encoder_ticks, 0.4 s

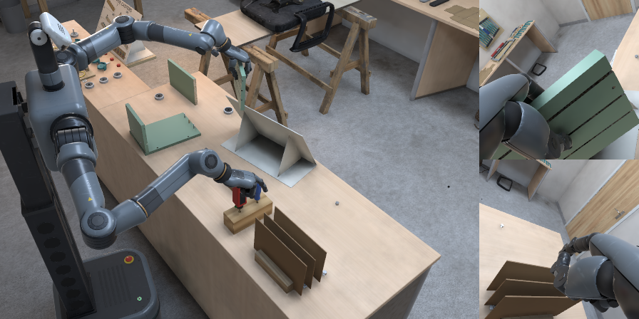R joints -6 75 1 123 41 -63 52, 547 -424 337, 13 -4 -99, 96 -26 14, 0, tips 35 77 94, 30 110 120, 6 40 65, -13 38 59. L joints 86 52 -73 82 74 -60 39, 735 116 428, 1 0 -100, -97 26 -1, 9, tips 17 -34 123, 25 -59 125, 6 -59 124, -14 -59 120. Torso joints 756. Base. Camera 128 -1408 1466, 27 69 -67, 93 -37 1
1984,2903,2060,3443,2519,1326,2638,0,35,77,94,30,110,120,6,40,65,-13,38,59,3024,2638,1214,2984,2890,1362,2490,9,17,-34,123,25,-59,125,6,-59,124,-14,-59,120,756,0,0,2048

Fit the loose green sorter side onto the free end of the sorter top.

1986,2904,2058,3446,2516,1323,2641,0,35,78,94,29,110,120,6,40,65,-13,38,60,3023,2641,1216,2986,2892,1363,2487,0,25,-78,98,23,-30,110,6,-44,116,-13,-54,118,756,0,0,2066
